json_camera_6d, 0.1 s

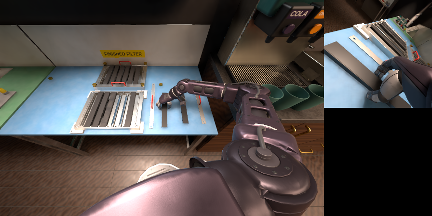R 16 -2 674, 0 56 83, -100 0 1, 40, tips 13 13 105, 20 65 105, 5 66 106, -8 34 55, -18 33 50. Base. Head -20 56. Camera 574, 0 -56 -83
{"arm": {"position": [0.016, -0.002, 0.674], "rotation": [-0.008, 0.830, -0.558, -1.000, -0.004, 0.008], "gripper": 0.040, "thumb": [0.013, 0.013, 0.105], "index": [0.020, 0.065, 0.105], "middle": [0.005, 0.066, 0.106], "ring": [-0.008, 0.034, 0.055], "little": [-0.018, 0.033, 0.050]}, "base": [0.000, 0.000, 0.000], "head": [-0.349, 0.976]}

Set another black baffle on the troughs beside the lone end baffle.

{"arm": {"position": [0.015, -0.002, 0.674], "rotation": [-0.008, 0.830, -0.558, -1.000, -0.004, 0.008], "gripper": 0.029, "thumb": [0.013, 0.019, 0.105], "index": [0.020, 0.060, 0.105], "middle": [0.005, 0.060, 0.106], "ring": [-0.009, 0.034, 0.055], "little": [-0.018, 0.033, 0.050]}, "base": [0.000, 0.000, 0.000], "head": [-0.347, 0.975]}
